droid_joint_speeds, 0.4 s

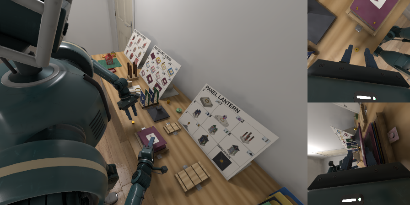R joints -1 27 -53 104 54 -3 -139, 350 49 65, 55 81 -18, 4 -24 -97, 36. L joints -13 77 -25 129 -117 47 -17, 298 258 71, 21 -37 -91, -86 -51 1, 36. Torso joints 473. Base. Camera 164 -336 714, 31 69 -66, 93 -35 7

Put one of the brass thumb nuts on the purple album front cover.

[0.09, 0.22, -0.09, 0.07, 0.08, 0.11, 0.10, 0.67, -0.09, 0.03, -0.02, -0.03, -0.09, -0.11, 0.04, 0.67, 0.000, 0.000, 0.000, 0.000]
